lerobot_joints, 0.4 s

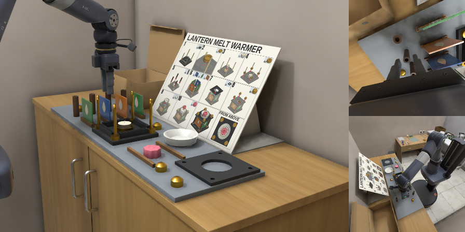R joints -23 43 70 0 67 28, 546 208 87, 1 0 -100, -9 -100 0, 35. Torso joints 530. Base. Camera -37 -1075 414, 53 80 -29, 84 -55 1
{"j1.pos": -23.2, "j2.pos": 43.4, "j3.pos": 69.6, "j4.pos": -0.4, "j5.pos": 66.6, "j6.pos": 28.4, "grip.pos": 31, "t1.pos": 530.0, "forward.pos": 0.0, "left.pos": 0.0, "turn_left.pos": 0.0}

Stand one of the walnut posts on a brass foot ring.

{"j1.pos": -23.2, "j2.pos": 44.9, "j3.pos": 70.5, "j4.pos": -0.4, "j5.pos": 64.2, "j6.pos": 28.4, "grip.pos": 31, "t1.pos": 530.0, "forward.pos": 0.0, "left.pos": 0.0, "turn_left.pos": 0.0}
